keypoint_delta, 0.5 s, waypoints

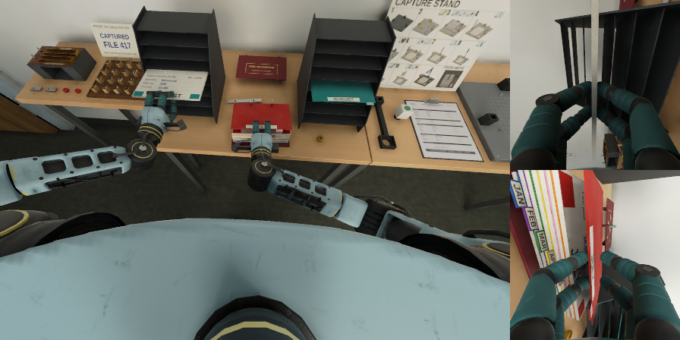R 23 521 382, 3 34 94, 1 -94 34, 13, tips 19 -15 131, 19 14 131, -19 14 131, -19 -14 131. L -279 435 436, 6 9 99, 0 100 -9, 0, tips 19 7 129, 19 -9 131, -19 -9 131, -19 7 130. Base. Head 4 67. Camera 615, 0 92 39, 100 0 0

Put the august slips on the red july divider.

R527489470500504499500495501i500500500m500500500r500501500 L581521447501476503501476499t500486493i500526483m500526483r500477487 B500500500
